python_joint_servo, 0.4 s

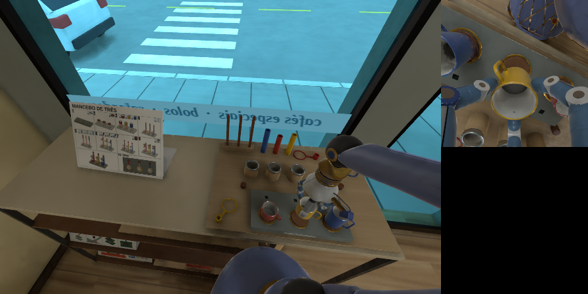R joints -78 -34 -76 133 -38 63 -62, 337 -82 140, -1 -1 -100, 7 100 -1, 49, tips 0 -32 146, 27 16 146, -30 17 146. Torso joints 572. Base. Camera 21 161 698, 69 9 -72, 12 -99 0
arm.servo_j([-1.359, -0.589, -1.327, 2.320, -0.662, 1.096, -1.074])
arm.gripper.move(0.049)
arm.move_thumb(0.000, -0.032, 0.146)
arm.move_index(0.027, 0.016, 0.146)
arm.move_middle(-0.030, 0.017, 0.146)
torso.move(0.572)
base.move(0.000, 0.000, 0.000)

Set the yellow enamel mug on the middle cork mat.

arm.servo_j([-1.415, -0.582, -1.423, 2.367, -0.701, 1.005, -1.057])
arm.gripper.move(0.034)
arm.move_thumb(0.000, -0.022, 0.143)
arm.move_index(0.014, 0.008, 0.141)
arm.move_middle(-0.016, 0.010, 0.142)
